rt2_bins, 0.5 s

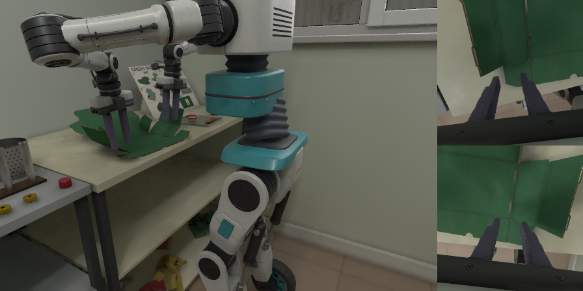R 404 -55 867, 8 7 -99, -9 -99 -8, 40. L 397 217 839, 0 -8 -100, -10 -99 8, 40. Base. Camera -336 837 1143, 47 -82 -33, -87 -50 -1

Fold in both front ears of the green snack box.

0 101 97 108 130 140 128 176 128 128 128 128 128 128 175 128 128 128
